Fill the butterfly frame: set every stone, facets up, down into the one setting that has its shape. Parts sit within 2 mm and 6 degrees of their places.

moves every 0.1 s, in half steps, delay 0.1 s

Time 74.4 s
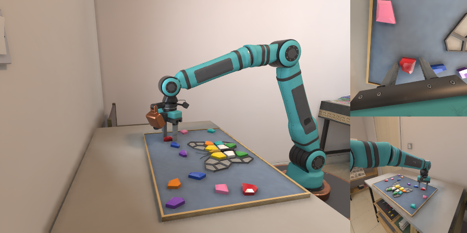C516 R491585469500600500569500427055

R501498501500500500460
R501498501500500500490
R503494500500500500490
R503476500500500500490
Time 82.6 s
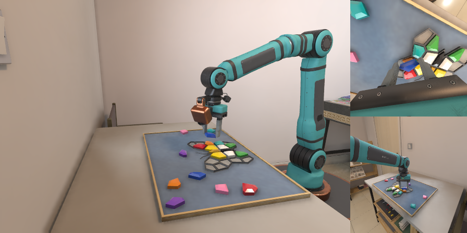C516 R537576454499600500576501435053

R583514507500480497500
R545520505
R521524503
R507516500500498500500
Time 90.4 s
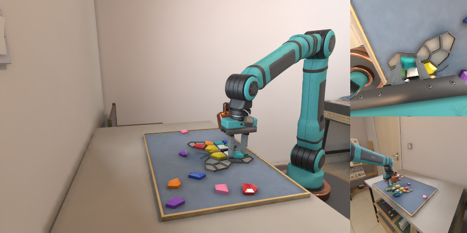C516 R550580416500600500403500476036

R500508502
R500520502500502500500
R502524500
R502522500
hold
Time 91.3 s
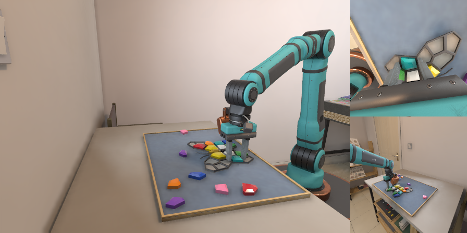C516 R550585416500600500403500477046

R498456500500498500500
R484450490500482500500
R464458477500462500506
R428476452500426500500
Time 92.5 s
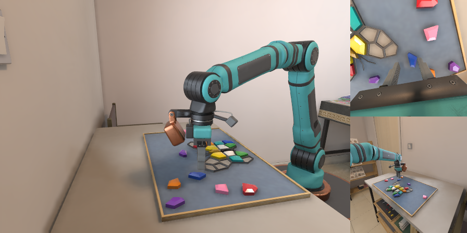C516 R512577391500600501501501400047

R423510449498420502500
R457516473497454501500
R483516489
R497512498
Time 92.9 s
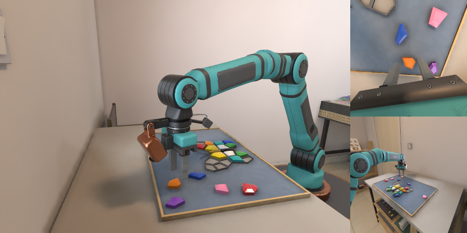C516 R497579381500600500552500415047

R501506503
hold
hold
hold
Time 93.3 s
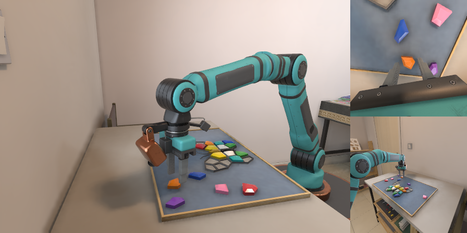C516 R497581380500600500554500416047

R501510503
R501522503
R501528503
R501522503
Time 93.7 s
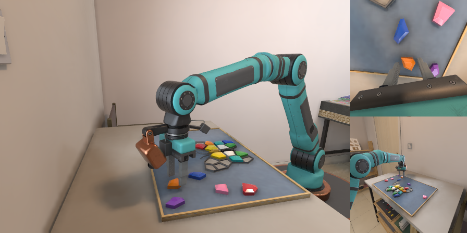C516 R496583380500600500554500416047

hold
R502500501500502500460
R502496501500502500460
R502496501500500500462
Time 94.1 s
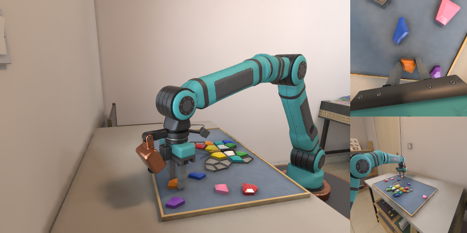C516 R496586380500600500554500416034

hold
R501494503
R501476503
R502456504500504500500
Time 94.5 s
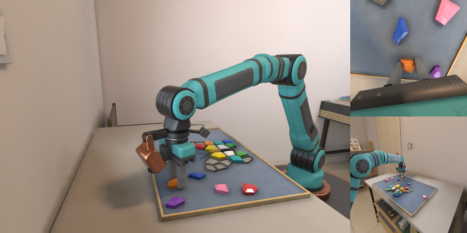C516 R496585380500600500554500416034

R511442509500518500500
R523444517500538500500
R542460532500572500500
R560476545500604500500
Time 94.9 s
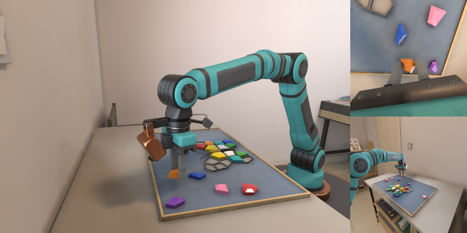C516 R498577382500600500542500409034

R571490554500626500500
R576496557500634500500
R575498556502636500500
R575498556502636500500
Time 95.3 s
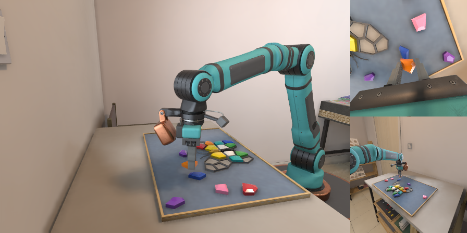C516 R510576390500600500473500404034

R576496556502638499500
R574496557500638500500
R576496558500638500500
R574496558500636500500
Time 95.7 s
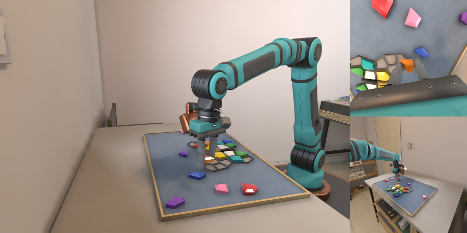C516 R522576399500600500412500452034

R576496558500636500500
R573498555500632500500
R560504546500610498500
R543512534500580498500
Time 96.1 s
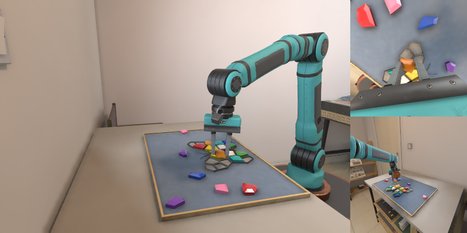C516 R534576408499600500404499528034

R524520519499546498500
R512522510
R505516504
hold
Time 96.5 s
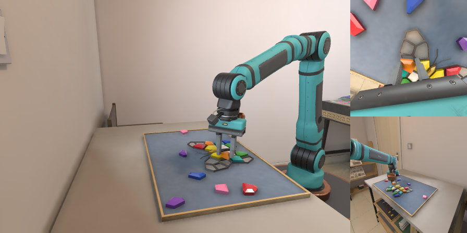C516 R539579412500600500415500553034

hold
hold
R501508502
R500520500
R500526500
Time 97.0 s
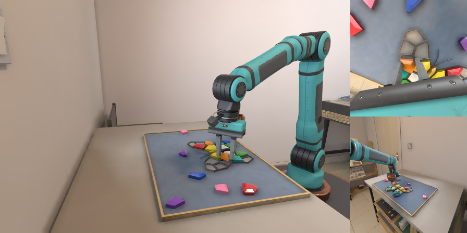C516 R539581412500600500415500553034

R501522502
R501512502
R501504502500498500510
R501500502500500500505
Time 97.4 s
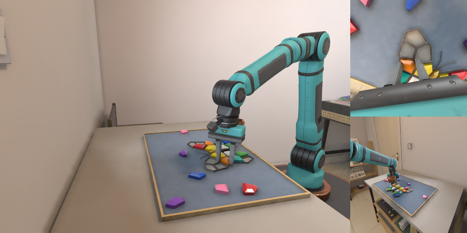C516 R539585411500600500415500553034

hold
R501498502500500500500
R501494502
R501476502
R503456501500498500500
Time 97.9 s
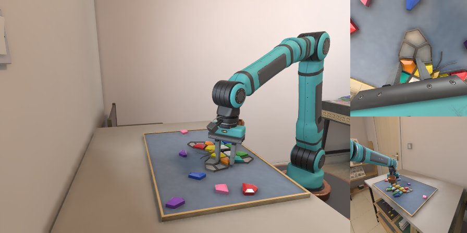C516 R538585411500600500415500553039

R504450495500484500500
R506458487500464500516
R506474471500430500500
R509486457500400500500
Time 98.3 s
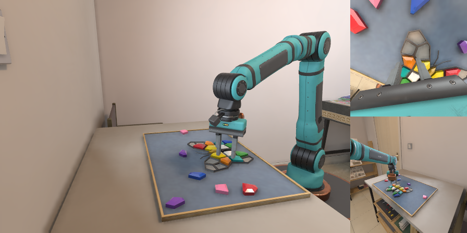C516 R539578410500600500411500546040

R511494448500378500500
R514498445500372500500
R514498445498370500500
R512498445498370500500
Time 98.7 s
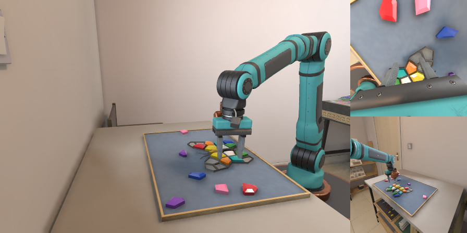C516 R540577402500600501401500485055

R513496445498368499500
R512496444499370502500
R513498445499370502500
R513498445498370501500
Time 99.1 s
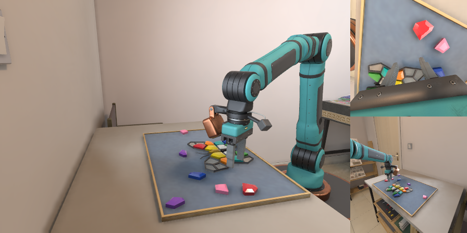C516 R542577393500600500439501421055

R513496446500370500500
R513496444500370500500
R513498445500370500500
R511498447498374500500
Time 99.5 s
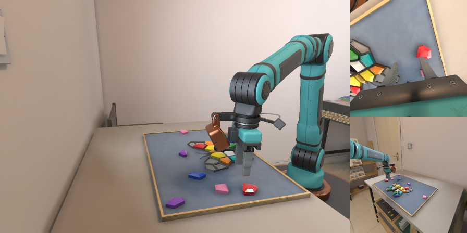C516 R544577383500600501510501400055

R511504457498394499500
R508508471498422499500
R505516484500456500500
R503518494
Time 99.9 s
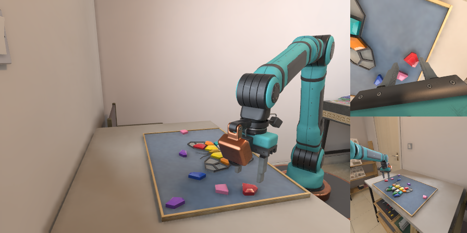C516 R546578375500600500568500427055

R503514500
hold
hold
hold
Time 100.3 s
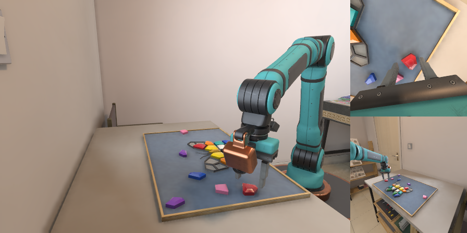C516 R546581374500600500574501433055

R501510501
R501522501
R501528501
R501522501
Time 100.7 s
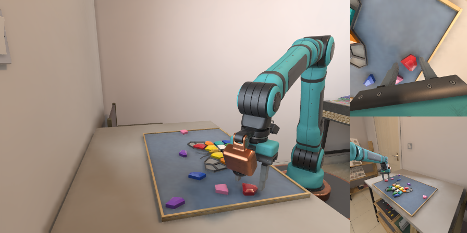C516 R546583374500600500574500432055

hold
R501502501499500499460
R500498503499500499460
R500496503500500500460
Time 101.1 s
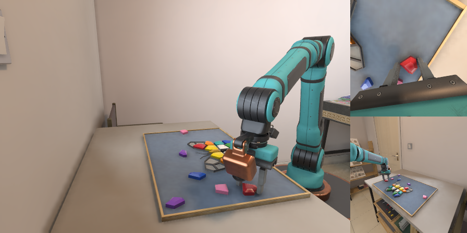C516 R546586374500600500574500432042

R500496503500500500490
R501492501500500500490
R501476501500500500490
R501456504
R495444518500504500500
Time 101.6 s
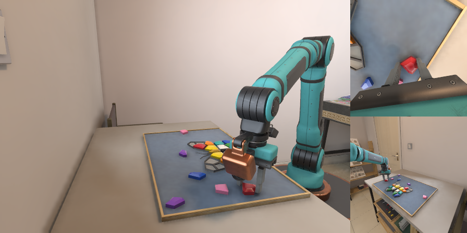C516 R546585374500600500574500432041

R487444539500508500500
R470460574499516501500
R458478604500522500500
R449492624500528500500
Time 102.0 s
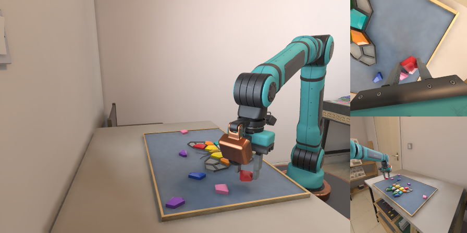C516 R544576379500600500571500430041

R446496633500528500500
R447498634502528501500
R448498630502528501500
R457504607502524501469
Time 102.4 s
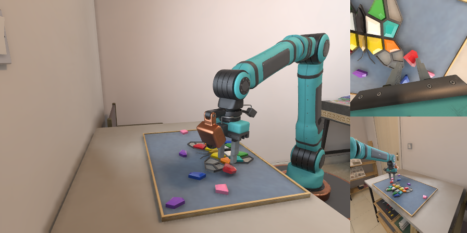C516 R535576400500600500559499419031

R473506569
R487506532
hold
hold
